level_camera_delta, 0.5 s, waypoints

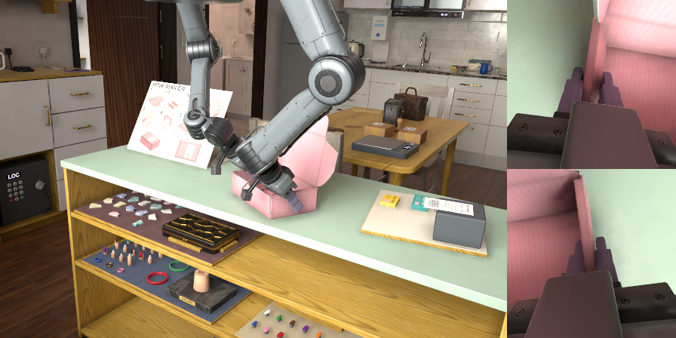R 135 479 1194, 56 77 29, 50 -4 -86, 14. L 27 465 1385, 56 76 33, 48 3 -87, 25. Base. Camera 509, 1 30 95, 100 -4 0

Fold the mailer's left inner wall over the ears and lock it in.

R502508498498500497486 L500500496497499500514 B500500500
